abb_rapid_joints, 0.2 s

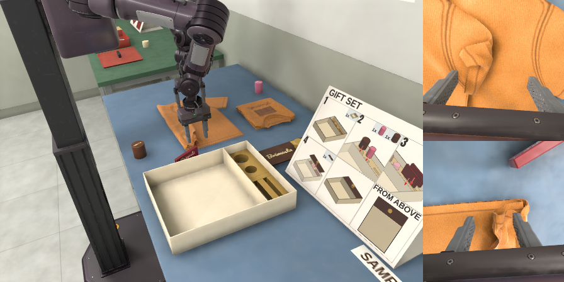R joints 74 34 -126 105 -48 -24 67, 322 -151 39, 0 0 -100, -100 1 0, 56. L joints 78 24 -125 92 -50 -13 66, 399 117 45, 0 0 -100, 100 -2 0, 103. Torso joints 901. Base. Camera 3 -1191 706, 28 79 -54, 92 -39 -9
T_ROB_R: MoveAbsJ [73.8,34.5,-126.1,105.3,-48.3,-24.0,66.9], vmax, fine, tool0;
T_ROB_R: g_MoveTo 55.9;
T_ROB_L: MoveAbsJ [77.7,24.0,-125.0,91.9,-50.2,-12.8,65.9], vmax, fine, tool0;
T_ROB_L: g_MoveTo 103.1;
Set_torso [901.5];
Set_base [0.0,0.0,0.0];

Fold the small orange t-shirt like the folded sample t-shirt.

T_ROB_R: MoveAbsJ [72.8,34.1,-126.3,104.1,-47.3,-24.2,66.1], vmax, fine, tool0;
T_ROB_L: MoveAbsJ [76.3,23.2,-125.3,89.9,-49.1,-12.9,65.0], vmax, fine, tool0;
Set_base [-0.1,-0.1,0.0];
